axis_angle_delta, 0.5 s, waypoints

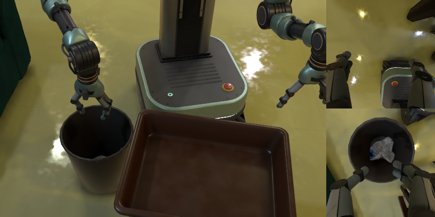R 295 -415 370, -1 0 -100, 35 93 -1, 55, tips 0 -36 145, 12 35 147, -12 36 147. L 433 237 440, 0 0 -100, 0 -100 0, 126, tips 0 75 145, 12 -74 147, -12 -74 147. Camera 1134 -388 1258, -67 16 -73, 21 98 3

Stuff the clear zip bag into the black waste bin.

right position: 0.0 0.0 0.7; rotation: 0.78 0.60 -0.20 0.3; thumb: 0.0 -0.1 0.0; index: 0.0 -0.1 0.0; middle: 0.0 0.1 0.0
left position: 0.0 0.0 0.0; rotation: -0.62 -0.78 -0.02 0.1
